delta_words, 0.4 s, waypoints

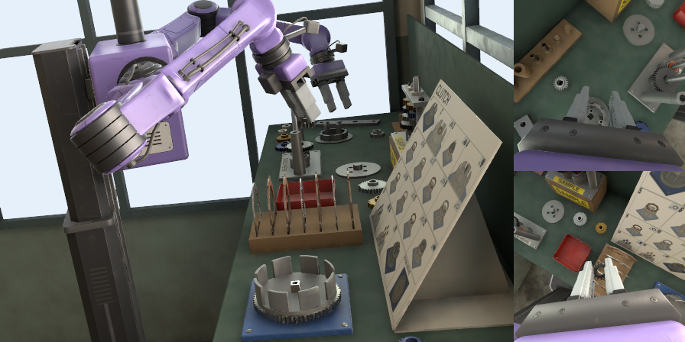R 58 286 1219, 37 90 24, 56 -1 -83, 23. L 176 413 1790, 20 87 -46, -91 -1 -42, 38. Base. Camera 1341, -4 30 95, 99 13 0

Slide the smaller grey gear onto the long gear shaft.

R right 16 up 9 away 117 cw 1 tipleft 1 close 23 L right 93 down 49 away 18 tipnear 1 tipright 2 B500500500
